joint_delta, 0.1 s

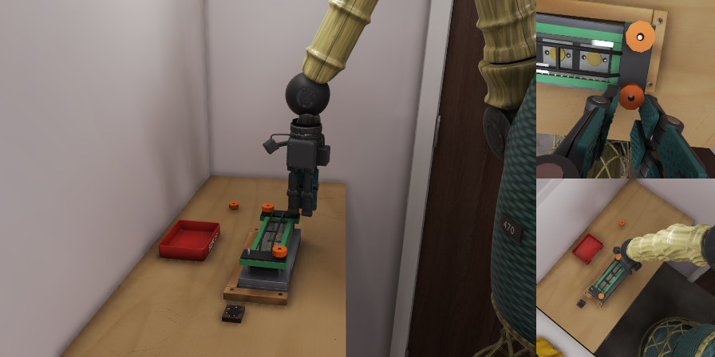R joints 161 -2 -4 137 9 -24 11, 508 -244 983, 1 0 -100, -39 -92 0, 24. Torso joints 608. Camera 631 663 1364, -5 -94 -34, -100 5 1

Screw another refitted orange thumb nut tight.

R502534508500422501407508
